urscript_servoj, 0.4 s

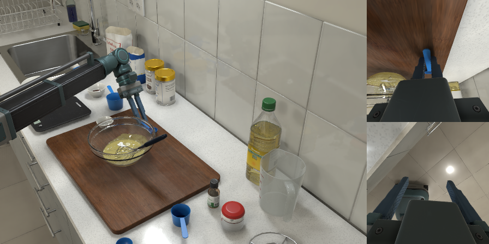R joints 2 120 163 0 -90 0, 732 -197 900, -1 0 -100, -3 -100 0, 80. L joints 69 169 169 36 -102 74, 426 763 949, 45 -41 -79, 66 75 0, 11. Torso joints 650. Camera 835 -404 1748, -18 82 -55, 98 21 -1
servoj([0.0412, 0.120, 0.163, -0.0010, -1.5749, -0.0068]) # right
rq_move(0) # right
servoj([1.2008, 0.169, 0.169, 0.6231, -1.7851, 1.2857]) # left
rq_move(219) # left
set_torso([0.650])

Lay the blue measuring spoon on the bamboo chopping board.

rq_move(255) # left
set_torso([0.647])
